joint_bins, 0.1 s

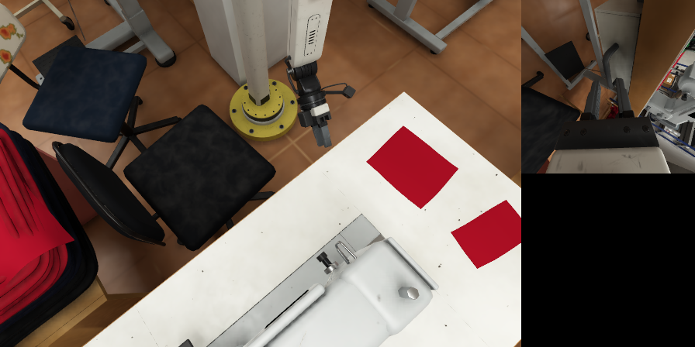R joints 25 81 103 -6 -58 78, 548 -183 47, 77 -26 -59, 61 0 79, 23. Camera 749 -478 751, -31 16 -94, 62 78 -8

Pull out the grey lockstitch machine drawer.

128 131 121 128 132 129 85
